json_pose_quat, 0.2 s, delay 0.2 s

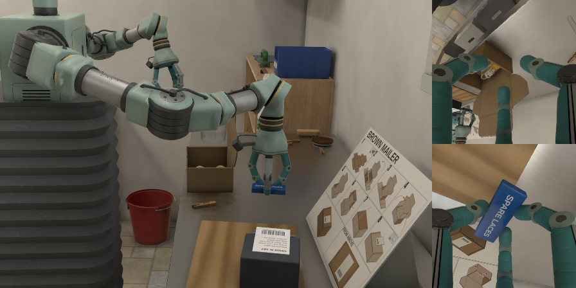R 603 -243 1006, 0 0 -100, 23 97 0, 33, tips 0 -29 147, 17 12 144, -19 13 145. L 360 370 1126, 24 -25 -94, 30 94 -17, 46, tips 0 31 147, 27 -15 146, -27 -16 147. Base. Camera 370 -1429 1487, 8 95 -30, 100 -8 2
{"right": {"position": [0.603, -0.243, 1.006], "rotation": [0.001, 0.114, 0.993, -0.001], "gripper": 0.033, "thumb": [0.000, -0.029, 0.147], "index": [0.017, 0.012, 0.144], "middle": [-0.019, 0.013, 0.145]}, "left": {"position": [0.360, 0.370, 1.126], "rotation": [0.139, 0.141, 0.974, -0.107], "gripper": 0.046, "thumb": [0.000, 0.031, 0.147], "index": [0.027, -0.015, 0.146], "middle": [-0.027, -0.016, 0.147]}, "base": [0.000, 0.000, 0.000]}

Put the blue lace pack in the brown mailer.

{"right": {"position": [0.589, -0.236, 1.007], "rotation": [0.000, 0.114, 0.993, 0.000], "gripper": 0.018, "thumb": [0.000, -0.015, 0.143], "index": [0.017, 0.002, 0.142], "middle": [-0.021, 0.004, 0.144]}, "left": {"position": [0.361, 0.369, 1.126], "gripper": 0.045, "middle": [-0.026, -0.015, 0.147]}}
